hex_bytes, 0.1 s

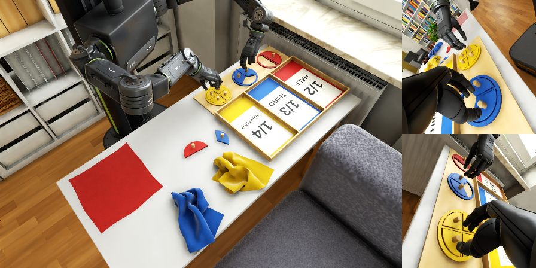R 0 866 860, 4 100 -4, 97 -2 25, 28, tips 12 19 104, 20 59 106, 5 59 106, -8 34 55, -18 32 50. L 163 865 995, 4 100 -5, 57 1 82, 28, tips 13 -19 104, 20 -60 105, 5 -60 105, -8 -34 55, -18 -33 50. Base. Camera 926, -4 81 58, 100 5 0

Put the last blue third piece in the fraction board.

800800800800800800A72800800800800800800800800800800800800800800800800800800800800800A73800800800800800800800800800800800800800800800800800800
